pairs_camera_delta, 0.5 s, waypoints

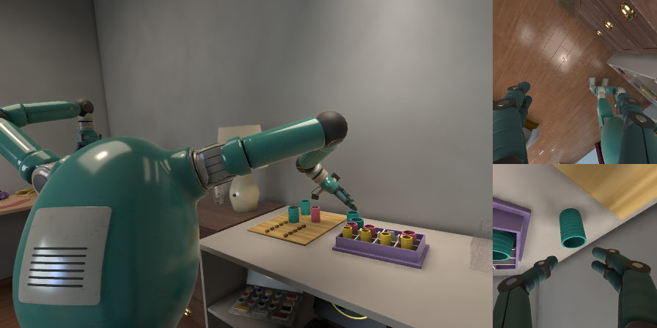R 394 151 1093, 75 65 10, 6 -23 97, 51, tips 0 -35 145, 12 33 146, -12 33 147. L -633 7 1182, 7 99 12, 98 -5 -18, 126, tips 0 75 145, 12 -74 147, -12 -74 147. Base. Camera 404, -7 -99 -12

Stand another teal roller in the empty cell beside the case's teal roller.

R: position x=+4 y=+0 z=-2 rotation rx=+8.5 ry=+12.9 rz=+32.5 grip=+1 thumb thumb_x=+0 thumb_y=+0 thumb_z=+0 index index_x=+0 index_y=+0 index_z=+0 middle middle_x=+0 middle_y=+0 middle_z=+0 | L: position x=+0 y=+0 z=+0 | base forward=+0 left=+0 turn_left=+0.0
